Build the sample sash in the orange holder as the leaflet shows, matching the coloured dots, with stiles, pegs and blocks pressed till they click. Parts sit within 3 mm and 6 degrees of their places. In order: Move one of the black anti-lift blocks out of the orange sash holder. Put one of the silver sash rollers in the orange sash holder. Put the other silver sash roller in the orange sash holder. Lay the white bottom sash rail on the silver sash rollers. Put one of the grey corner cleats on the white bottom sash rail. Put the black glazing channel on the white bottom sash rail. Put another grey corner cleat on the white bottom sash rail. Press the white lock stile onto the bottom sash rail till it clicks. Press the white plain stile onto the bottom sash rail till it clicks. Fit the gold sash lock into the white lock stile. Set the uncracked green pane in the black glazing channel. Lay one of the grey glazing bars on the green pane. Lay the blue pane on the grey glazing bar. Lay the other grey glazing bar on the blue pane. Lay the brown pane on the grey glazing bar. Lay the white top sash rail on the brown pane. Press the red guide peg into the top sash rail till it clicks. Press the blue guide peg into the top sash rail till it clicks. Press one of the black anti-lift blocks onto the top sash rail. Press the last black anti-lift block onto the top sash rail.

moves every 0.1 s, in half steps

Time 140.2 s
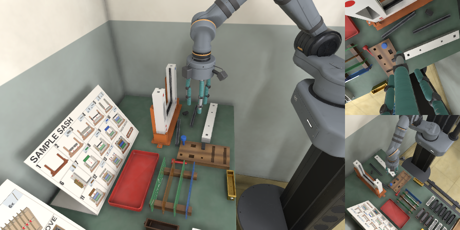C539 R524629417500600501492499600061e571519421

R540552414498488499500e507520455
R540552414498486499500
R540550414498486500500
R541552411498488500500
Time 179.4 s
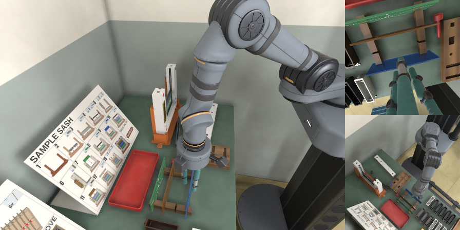C539 R513663353501600501470499595031e531532358

R500522502
hold
R498500500
R500500500498500500469
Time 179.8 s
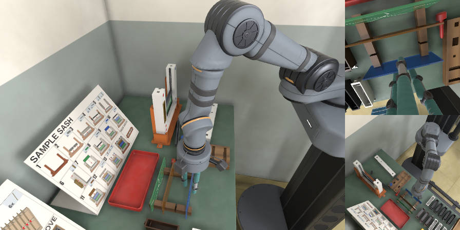C539 R513666353500600501470499595031e529535357

hold
R500500500
hold
hold
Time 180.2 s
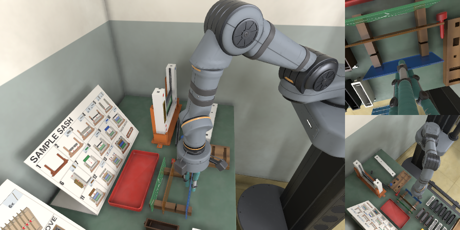C539 R513666353500600500470500595011e529535358

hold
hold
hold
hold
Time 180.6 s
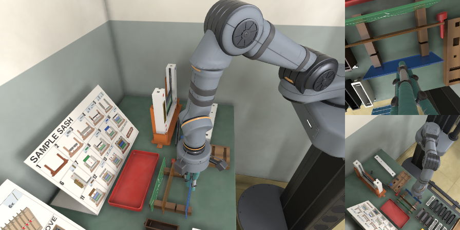C539 R513666353500600500470500595009e529535358

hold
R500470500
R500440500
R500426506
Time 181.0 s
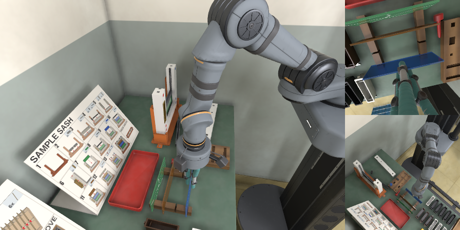C539 R513660353500600500470500595010e532530359

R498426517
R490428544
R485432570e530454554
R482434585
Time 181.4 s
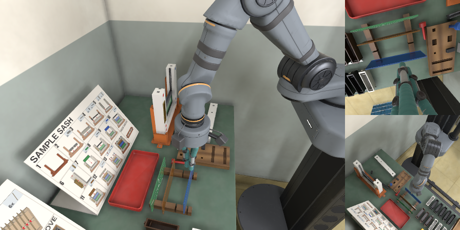C539 R511644362500600500470500595002e540518368

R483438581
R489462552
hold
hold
